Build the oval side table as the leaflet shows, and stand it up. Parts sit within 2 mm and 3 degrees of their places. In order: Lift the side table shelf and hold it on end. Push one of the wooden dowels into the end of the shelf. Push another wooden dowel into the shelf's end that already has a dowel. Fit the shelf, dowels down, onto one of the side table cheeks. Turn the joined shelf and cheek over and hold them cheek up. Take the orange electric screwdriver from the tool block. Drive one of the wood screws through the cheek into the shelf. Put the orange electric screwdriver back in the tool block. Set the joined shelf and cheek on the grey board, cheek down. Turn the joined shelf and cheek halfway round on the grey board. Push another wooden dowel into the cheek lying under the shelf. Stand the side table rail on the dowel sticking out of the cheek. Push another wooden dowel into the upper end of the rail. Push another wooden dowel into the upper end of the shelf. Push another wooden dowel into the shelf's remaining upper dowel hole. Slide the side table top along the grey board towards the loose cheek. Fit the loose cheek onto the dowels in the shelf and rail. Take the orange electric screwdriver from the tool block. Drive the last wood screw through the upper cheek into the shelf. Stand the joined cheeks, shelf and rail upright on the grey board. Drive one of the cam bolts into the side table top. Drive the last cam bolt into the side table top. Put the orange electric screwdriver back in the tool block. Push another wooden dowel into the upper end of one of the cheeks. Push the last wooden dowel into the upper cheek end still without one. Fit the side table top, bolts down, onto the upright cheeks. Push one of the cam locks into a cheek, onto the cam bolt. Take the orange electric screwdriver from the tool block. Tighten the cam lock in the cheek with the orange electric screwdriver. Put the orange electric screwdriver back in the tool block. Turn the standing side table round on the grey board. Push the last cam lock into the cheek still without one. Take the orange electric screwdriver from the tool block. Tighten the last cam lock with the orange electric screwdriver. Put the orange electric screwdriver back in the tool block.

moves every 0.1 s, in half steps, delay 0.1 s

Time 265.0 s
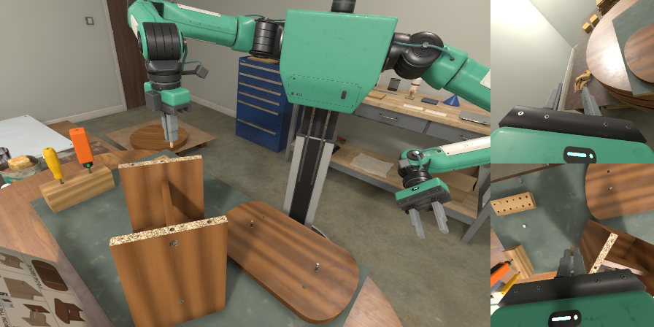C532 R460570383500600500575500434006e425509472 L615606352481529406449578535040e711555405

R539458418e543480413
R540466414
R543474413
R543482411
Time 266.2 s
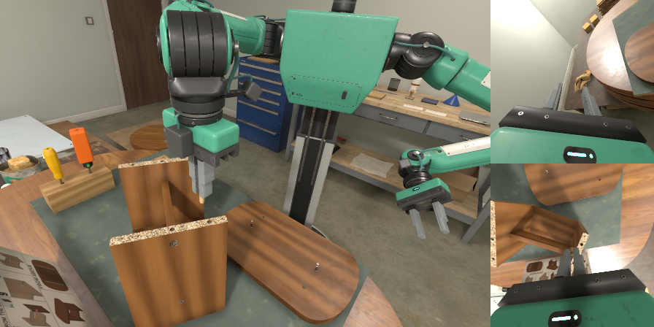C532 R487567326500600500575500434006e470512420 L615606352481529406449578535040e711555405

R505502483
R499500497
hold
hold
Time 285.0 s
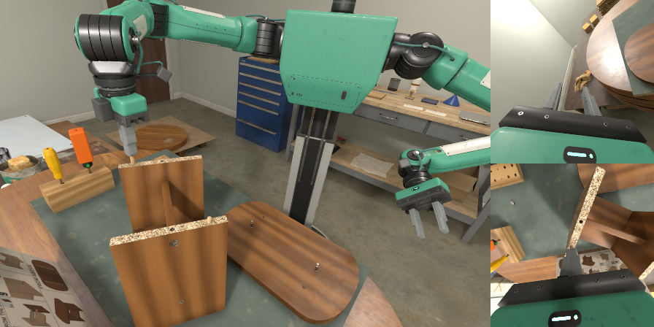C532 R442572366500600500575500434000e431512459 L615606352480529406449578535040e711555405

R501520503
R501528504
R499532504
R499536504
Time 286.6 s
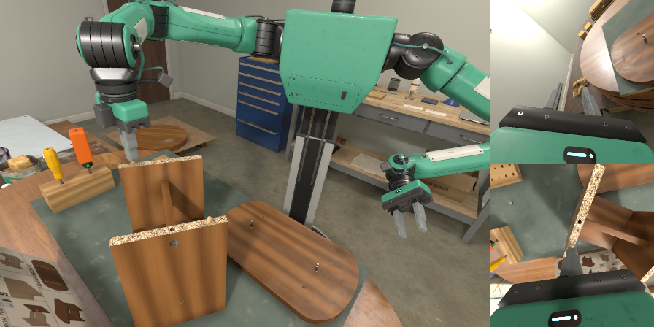C532 R444569364500600500575500434000e432510458 L603613359472522406459585532040e704567403

R578470479 L424546562480522485500e441570487
R588504469 L421546557480522485500
R584530468500500500529 L420548554480522485500
R578540472e531514455 L419548558478524483500
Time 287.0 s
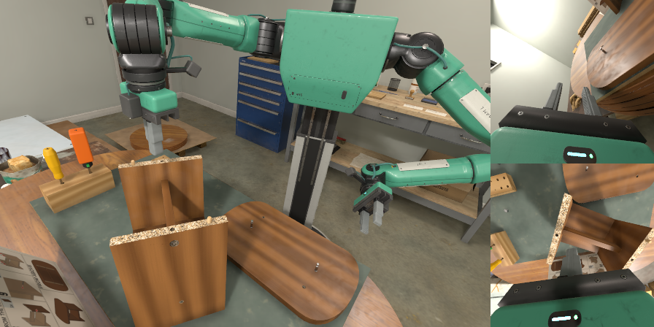C532 R462569358500600500575500434012e438509449 L585623372459511410474594523040e691582402

R570538478500500500540e532508458 L420546560480524483500
R569538482498500499535 L420546560480522485500
R567538480498500499540 L420546559480522485500
R566538477500500500535 L423546557481522486500e435540500
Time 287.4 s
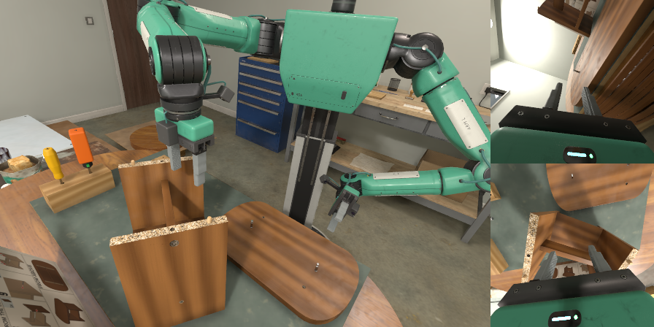C532 R477577353500600500575500434085e444512440 L567634384445503417490599511040e677595403

R566540477500500500515 L431542551483520486500e438532497
R571546476 L445534541487516489500
R571552476 L463522530490512493500
R570564478 L481512519
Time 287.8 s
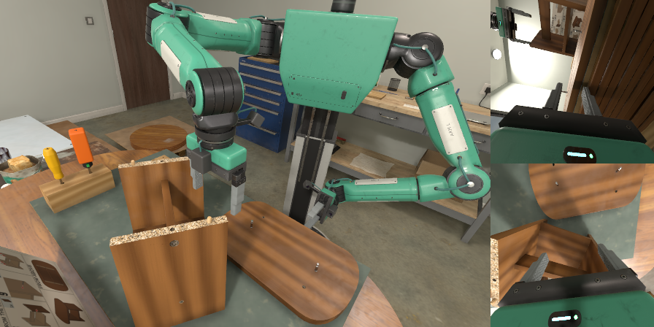C532 R495590347500600500575500434100e453517431 L555641393435498424499600499038e667601403

R561574480500502500500 L493508510501504498500
R547584484
R535590490
R525594493 L493506508
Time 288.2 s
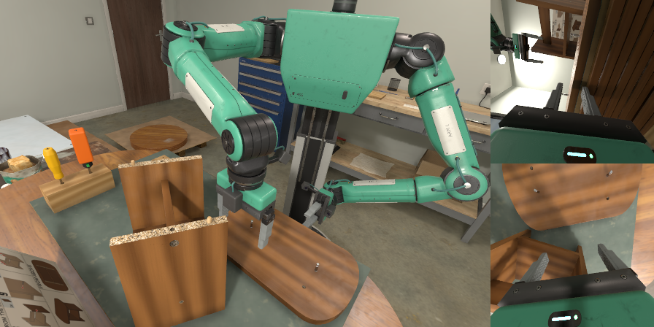C532 R505606343500600501575501433100e463528424 L555641393435498424499600498038e666601403

R521598494
R516594497
R511588499498500499500
R509566499
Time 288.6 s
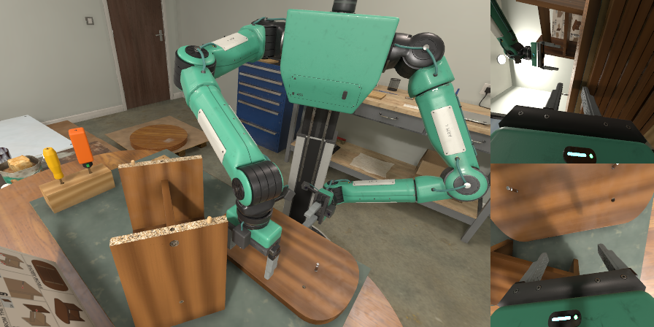C532 R509629342500600501575500434100e469541421 L555641393435498424499600498038e666601403

R506544500
R503522503
hold
hold
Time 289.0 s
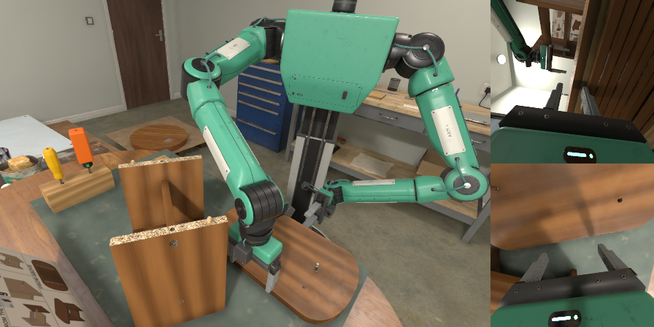C532 R510634341500600500575500434100e472544420 L555641393435498424499600498038e666601403

hold
R497498501
hold
R499508504
R500526506500498500500
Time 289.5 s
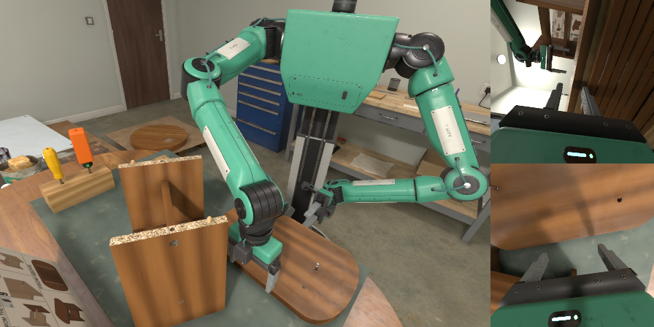C532 R510634341500600500575500434100e472545420 L555641393435498424499600498038e666601403

R500538506
R498542506
R501532509
R511518518
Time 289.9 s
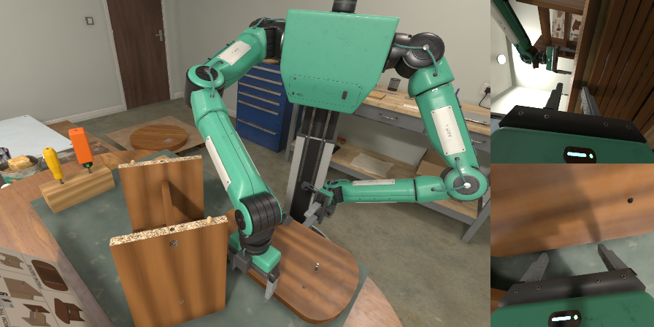C532 R510643342500600500575500434100e474550420 L555641393435498424499600498038e666601403

R519506527e495494503
R530502539
R544500554
R555500566
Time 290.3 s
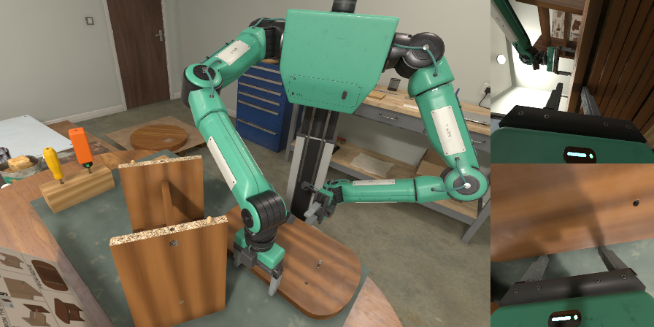C532 R515644348499600499575500434100e472548421 L555641393435498424499600498038e666601403

R553498565
R546498554
R538498546
R533498540
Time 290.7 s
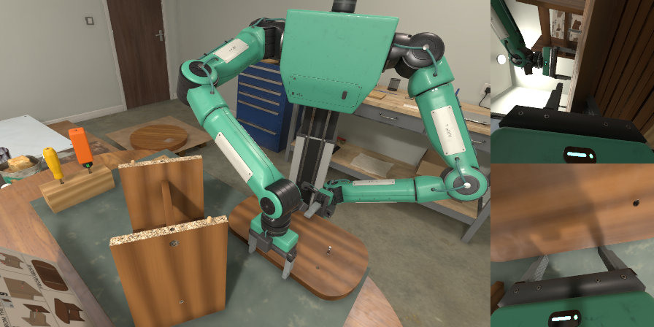C532 R525644359499600499575500434100e469546422 L555641393435498424499600498038e666601403

R524498531 L493506508504502499462
R515498519
hold
hold
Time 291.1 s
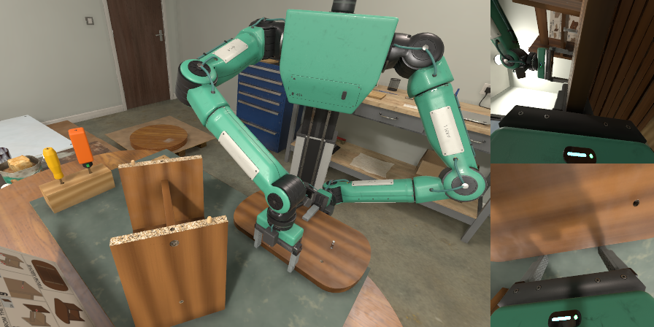C532 R526644362500600500575500434100e469546422 L554643395435501424501600500018e666602404

hold
hold
hold
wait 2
R498480499
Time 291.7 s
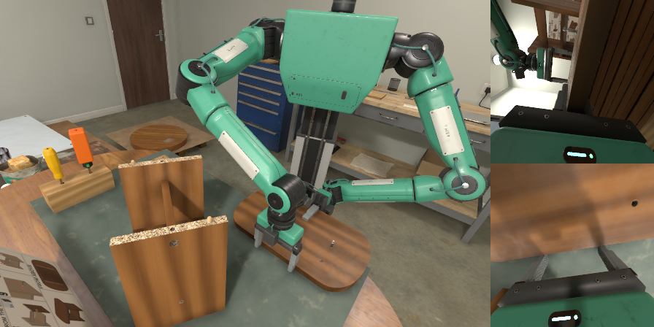C532 R527644362500600500575500434100e469546422 L554643395435501424501600500018e666601404

R492456493
R480428498
R467412511
R453414529
